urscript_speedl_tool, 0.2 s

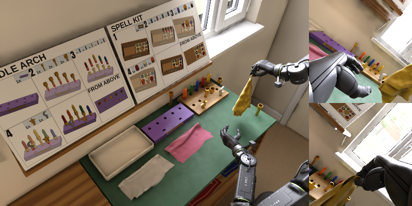R 458 759 920, -32 87 37, -57 -49 66, 0, tips 12 37 104, 19 42 106, 3 40 106, -11 38 102, -24 40 92. L 373 960 755, 40 17 90, 91 0 -41, 39, tips 13 -14 104, 18 -65 105, 3 -66 105, -11 -66 102, -23 -67 92. Base. Camera 1091, 0 72 70, 100 0 0

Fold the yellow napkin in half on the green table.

speedl(in_tool([0.000, 0.000, 0.000, 0.00, 0.00, 0.00]), a=5) # right
rq_move(255) # right
set_thumb([0.000, 0.000, 0.000]) # right
set_index([0.000, 0.000, 0.000]) # right
set_middle([0.000, 0.000, 0.000]) # right
set_ring([0.000, 0.000, 0.000]) # right
set_little([0.000, 0.000, 0.000]) # right
speedl(in_tool([0.000, 0.000, 0.000, 0.00, 0.00, 0.00]), a=5) # left
rq_move(131) # left
set_thumb([0.000, 0.000, 0.000]) # left
set_index([0.000, 0.000, 0.000]) # left
set_middle([0.000, 0.000, 0.000]) # left
set_ring([0.000, 0.000, 0.000]) # left
set_little([0.000, 0.000, 0.000]) # left
set_base([0.000, 0.000, 0.00])
